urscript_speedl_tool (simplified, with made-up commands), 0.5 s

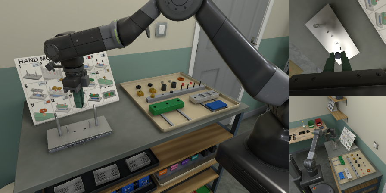R -242 354 582, 0 100 0, 4 0 100, 16. Base. Camera 499, 1 48 88, 100 -3 0

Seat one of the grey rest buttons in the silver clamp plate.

speedl(in_tool([0.001, 0.000, 0.122, 0.00, 0.00, -0.02]), a=5)
rq_move(255)
set_base([0.000, 0.000, 0.000])
